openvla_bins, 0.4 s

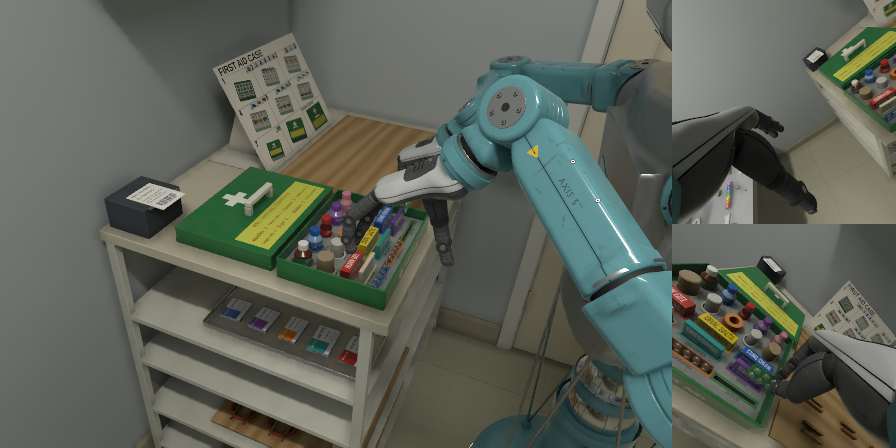R 163 -71 1164, -7 82 57, -89 -30 33, 0, tips 15 36 125, 17 51 125, 7 44 69. L 80 30 663, -4 83 55, 97 18 -19, 96, tips 15 12 123, 21 -106 124, 4 -106 125. Base. Camera 680, 4 -83 -55

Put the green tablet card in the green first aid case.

127 153 120 129 129 129 0 129 128 127 128 129 128 128 128 128 128 128 128 128 128 128 255 128 128 128 128 128 128 128 128 128 128 128 128
